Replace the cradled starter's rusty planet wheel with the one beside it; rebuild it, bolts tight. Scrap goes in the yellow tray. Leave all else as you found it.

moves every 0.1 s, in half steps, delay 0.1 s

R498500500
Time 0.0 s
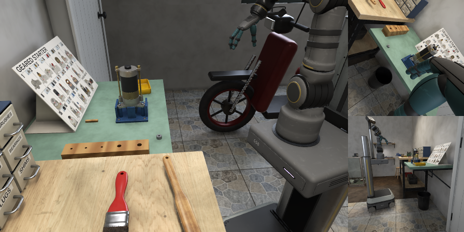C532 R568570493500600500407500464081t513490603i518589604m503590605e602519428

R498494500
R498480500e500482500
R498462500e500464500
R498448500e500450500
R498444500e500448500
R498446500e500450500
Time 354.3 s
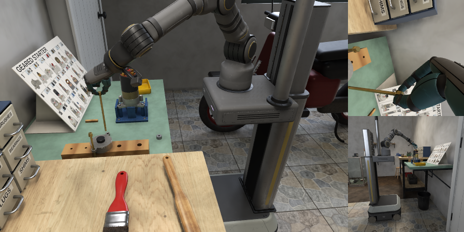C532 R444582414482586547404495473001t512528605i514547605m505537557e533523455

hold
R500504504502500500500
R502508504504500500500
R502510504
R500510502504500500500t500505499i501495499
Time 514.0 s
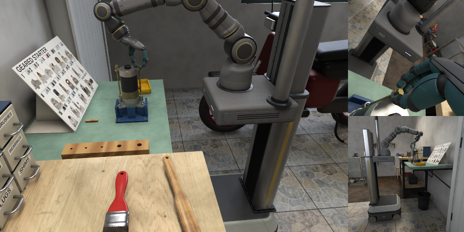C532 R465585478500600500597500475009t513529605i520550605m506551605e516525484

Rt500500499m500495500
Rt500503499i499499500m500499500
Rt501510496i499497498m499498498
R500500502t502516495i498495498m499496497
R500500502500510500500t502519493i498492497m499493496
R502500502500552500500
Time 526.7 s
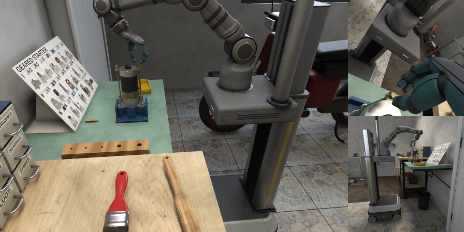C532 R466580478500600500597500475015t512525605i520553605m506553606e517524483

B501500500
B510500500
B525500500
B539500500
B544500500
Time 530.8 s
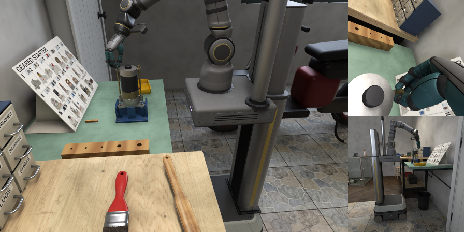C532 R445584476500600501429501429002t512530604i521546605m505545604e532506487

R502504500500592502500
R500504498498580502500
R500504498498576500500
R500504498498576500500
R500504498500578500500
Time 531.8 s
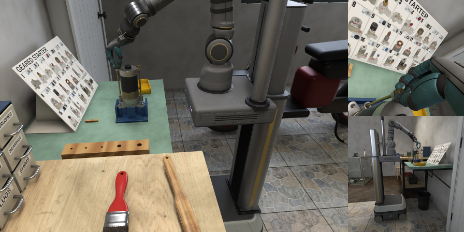C532 R445584476501600500420501560002t512531604i521546605m505545604e536505484

R498504500500634500500
R498504500500634500500
R498504500500632500500
R498504502500632500500
R498504502500632498500
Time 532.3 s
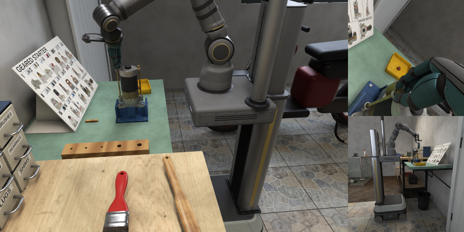C532 R445585476500600499511501599002t512531604i521546605m505545604e512513482

R500504502500630498500
R500502502500596498500t501508497i499498499m500498499
R500502502502548500500t501502499i499502500m500503500
R500502502500480500500t500497500i500506500m500507501
R500500502500422500500t500496500m500508501
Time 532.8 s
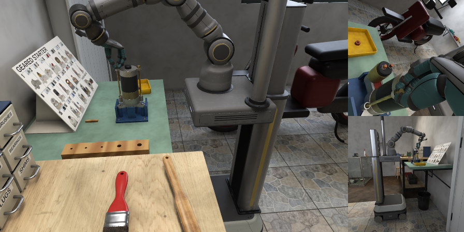C532 R445585476500600500580500559003t512530604i521547605m505545604e498522481

R500500502500384500500t500495500i500505500m500508501
R500498500500370502500t501496500m500503500
R500498500500368502500t500499500i499501500
R500498502500368500500
R500498502502368500500t500501500
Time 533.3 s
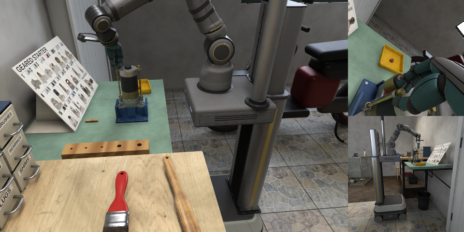C532 R445585476500600499512501599016t513525604i520553605m505553605e512513481

R502498502502370500500
R502500500500370500500
R502500500498370500500
R500500500498384500500
R498500502500402502500
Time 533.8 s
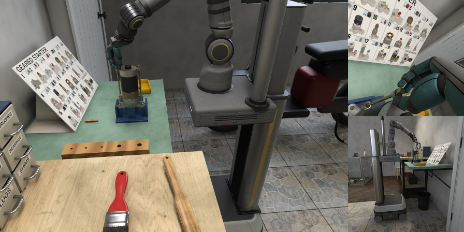C532 R445585476501600500421501561014t513526604i520553605m505553605e535506484

R496500502500414502500
R496500502500420500500
R498500504500422500500
R498500504500424500500
R498500502500422500500
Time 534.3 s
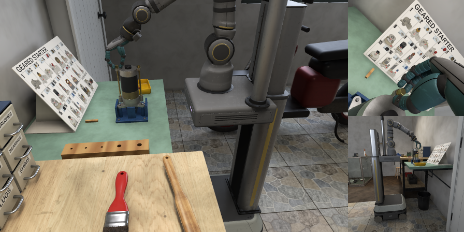C532 R445585476501600500400501495014t513526604i520553605m505553605e542505486

R498500500500412500500
R496500500500400502500t499499500
R496498500498388502500t499499501
R496498500498376502500
R498500500498370502500
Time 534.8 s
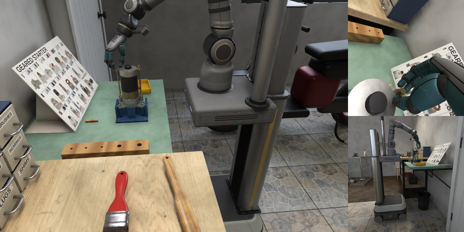C532 R445585476501600500428501431015t513526604i520553605m505553605e532506487

R498500500498368500500
R500500500500368500500t500501499
R500500500500368500500
R500500500500368500500
R500500500500370498500
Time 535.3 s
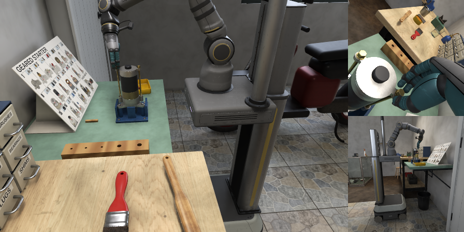C532 R445584476499600500523501403014t512526605i520553605m505553605e509514486

R500500500500370498500
R500500502500370500500
R500498500498398500500
R500498500500444500500
R500500500500480500500
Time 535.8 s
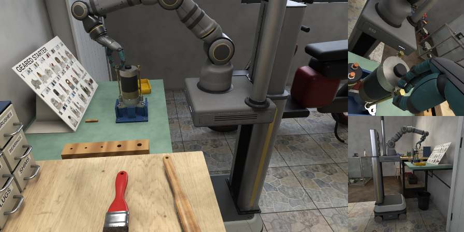C532 R445585476500600500594500467014t512526604i520553605m505553605e496524483

hold
hold
Ri500501500
R500498502t500504500i500496500m500496500
hold
Rm500496500
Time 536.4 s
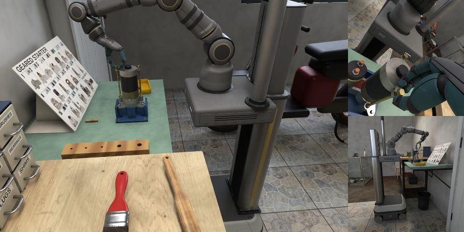C532 R445585476500600500597500475013t512527604i520553605m505553605e495525482

Ri500496500m500496500
Rt500499500i500496500m500496500
Rm500496500
Rt500501500i500501500m500500499
Rt501509498i500499499m500498499
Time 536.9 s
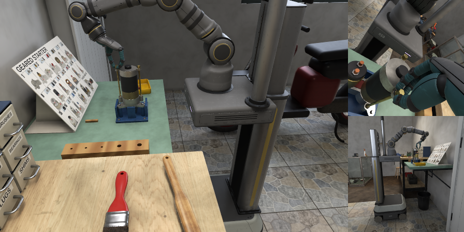C532 R445584476500600500597500475007t512528605i520547605m505547605e495525482

Rt502515495i499496498m500496497
Rt502517494i499493497m500494497
R502500500500530500500m499494497
R502500500500576500500i498492497m499494497e517482510
R502500502500614500500i498493498
R500500502500630500500m500495498
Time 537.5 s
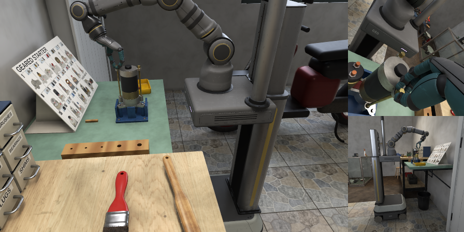C532 R445585476500600500591500458002t513531604i520547604m505546604e497524483

R500500502500634500500
R500500500498634500500
R502500500498634500500
R502500500498634500500
R502500500500636498500
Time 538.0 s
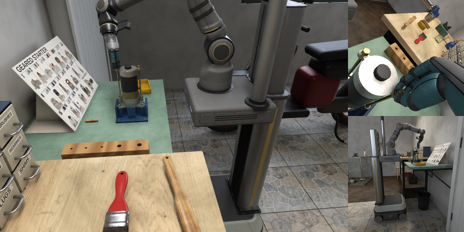C532 R445585476499600500510500401002t512531604i520547605m505546604e511513487

R500500500500636498500
R500500500500628500500
R500500500500614500500
R502500500500604500500
R500500500500592500500
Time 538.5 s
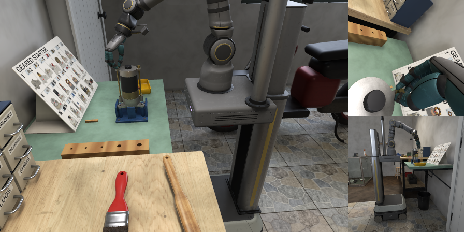C532 R445585476501600500421501439002t512531604i520547605m505546604e534506487

R500500500500582502500
R498500498500576502500
R498500498500574502500
R498500498500578500500
R498500500500582500500
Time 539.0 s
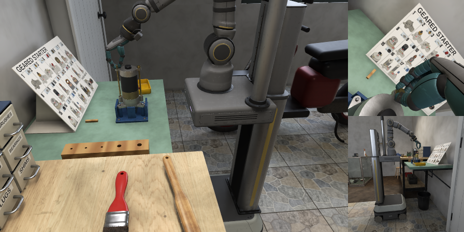C532 R445585476501600500400501501002t513532604i520547605m505546604e542505486

R498500500500588500500
R498500500500604500500
R498500500502620500500
R496500502502630500500
R496500502502634500500
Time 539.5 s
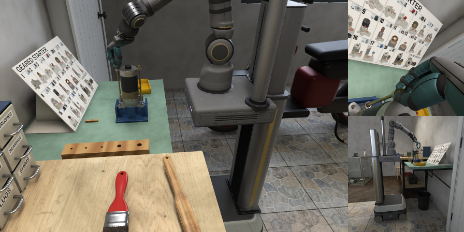C532 R445585476501600499428501570002t513532604i520547605m505546604e533506484

R498500502502634500500
R498500502502634500500
R500500502500634500500
R500500504500634500500
R500500504500634500500t501514494i498492496m500495498
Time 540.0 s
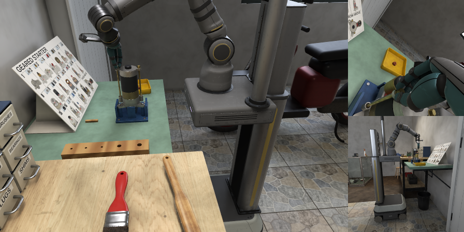C532 R445585476500600500525500597002t513532604i520547605m505546604e509514481

R500500504500624498500t501510497i499494498m500497499
R500500502500584498500t500503499i500499500m500499500
R500500502t500499500i500501500m500501500
Ri500502500m500502500
Rt501499500i500503500m500503500
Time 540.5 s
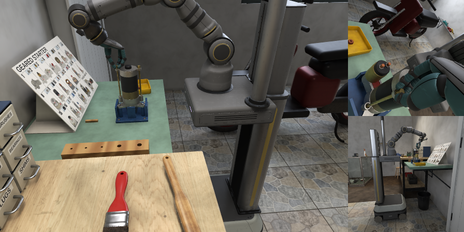C532 R445585476500600500586500551004t512530604i520547605m505546604e497523481

Rt501498500i500503500m500504500
Rt501498500i500503500
Rt500498499
hold
Rt500499500i500501500m500502501
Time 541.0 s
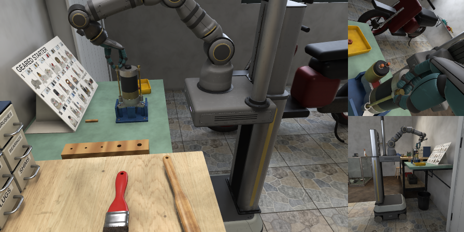C532 R445585476500600500586500551011t512527604i520552605m505550604e497523481

R500500502500490500500
R500500502500450500500
R500500500500406500500
R500498500500376500500
R500498500500366500500m501502500
R500498502500366500500
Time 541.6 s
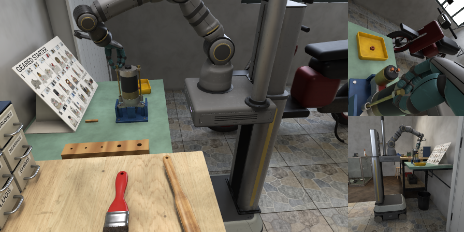C532 R445585476500600500553500585013t512526604i520552605m505551605e504518479

R500498500500366500500
R500498500500368500500
R502498500500368500500
R502500502500366500500
R500500500500370502500m500499500
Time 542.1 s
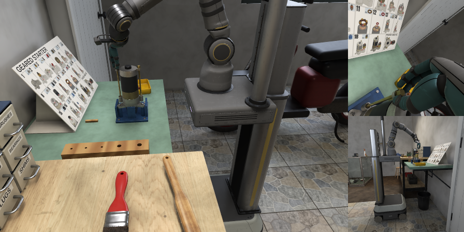C532 R445585476501600500452500588014t512526604i520552605m506553605e526507483

R500500500500386502500
R498498500498404500500
R498500502498414500500t500499500
R496498503500418500500
R498498504500422502500
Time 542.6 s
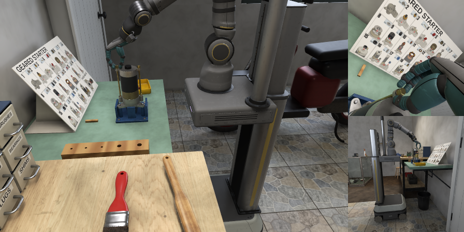C532 R445585476501600499402501520013t513527604i520552605m506552605e541505485

R498500504500424502500
R498500502500422500500
R498500500500414500500
R496498498500406500500
R496498500500394502500
